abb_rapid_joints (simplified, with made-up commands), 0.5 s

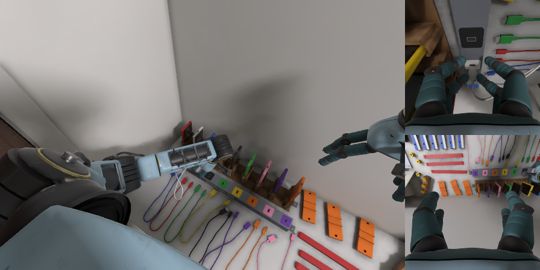R joints 94 36 -80 102 -84 101 157, 453 -110 427, 0 0 -100, 0 100 0, 112, tips 19 -66 131, 19 66 131, -19 66 131, -19 -66 131. L joints 20 27 -41 83 15 -94 32, 442 279 66, 0 37 -93, -100 1 0, 31, tips 19 28 131, 19 -19 131, -19 -14 131, -19 15 130. Torso joints 877. Base. Camera 117 44 771, 52 36 -78, 57 -82 0
T_ROB_R: MoveAbsJ [94.1,35.7,-80.3,102.0,-84.2,101.1,157.1], v10, fine, tool0;
T_ROB_R: g_MoveTo 111.7;
T_ROB_R: Set_thumb [18.6,-65.9,131.2];
T_ROB_R: Set_index [18.6,65.7,131.2];
T_ROB_R: Set_middle [-18.6,65.7,131.2];
T_ROB_R: Set_ring [-18.6,-65.7,131.2];
T_ROB_L: MoveAbsJ [20.1,26.8,-41.5,82.6,14.8,-93.9,32.5], v10, fine, tool0;
T_ROB_L: g_MoveTo 30.7;
T_ROB_L: Set_thumb [18.6,28.2,131.3];
T_ROB_L: Set_index [18.6,-18.7,131.4];
T_ROB_L: Set_middle [-18.6,-13.6,130.6];
T_ROB_L: Set_ring [-18.6,14.6,130.5];
Set_torso [876.9];
Set_base [0.0,0.0,0.0];

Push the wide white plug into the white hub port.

T_ROB_L: MoveAbsJ [19.9,26.8,-41.1,81.9,15.2,-92.9,32.3], v10, fine, tool0;
T_ROB_L: g_MoveTo 30.6;
T_ROB_L: Set_thumb [18.6,28.0,131.3];
T_ROB_L: Set_middle [-18.6,-0.9,125.7];
T_ROB_L: Set_ring [-18.6,1.8,125.5];
